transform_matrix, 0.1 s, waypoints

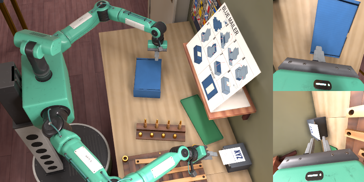R 776 -478 968, 86 -5 -50, -50 4 -87, 28. L 671 172 1003, -4 -13 -99, -96 29 0, 0. Base. Camera 291 -955 2373, 12 55 -82, 97 -23 -1
right matrix: -0.063 -0.500 0.864 0.776 -0.998 0.039 -0.050 -0.478 -0.008 -0.865 -0.501 0.968; gripper: 0.028
left matrix: -0.289 -0.956 -0.040 0.671 -0.947 0.292 -0.133 0.172 0.139 0.000 -0.990 1.003; gripper: 0.000
base: 0.000 0.000 0.000

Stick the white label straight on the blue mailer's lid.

right matrix: -0.068 -0.505 0.860 0.804 -0.998 0.045 -0.052 -0.484 -0.013 -0.862 -0.507 0.952
left matrix: -0.289 -0.956 -0.037 0.672 -0.948 0.292 -0.125 0.171 0.130 -0.001 -0.991 1.002
base: 0.000 0.000 -0.001
